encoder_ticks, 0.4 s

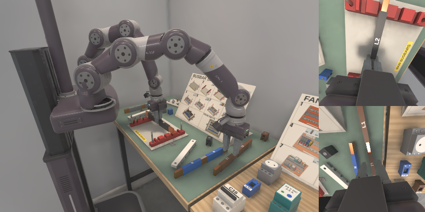R joints 28 60 11 67 0 42 -46, 509 -431 931, 0 0 -100, 30 -95 0, 30. L joints -38 37 31 94 1 18 -43, 354 -45 921, 0 -1 -100, -99 -17 0, 10. Torso joints 813. Base. Camera 60 -855 1361, 33 87 -38, 93 -37 -6
2371,2732,2173,2806,2050,2528,1526,30,1612,2467,2398,3123,2058,2248,1560,10,813,0,0,2048

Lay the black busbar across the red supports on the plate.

2371,2733,2174,2806,2050,2527,1525,30,1612,2485,2404,3112,2058,2236,1560,0,814,0,0,2048
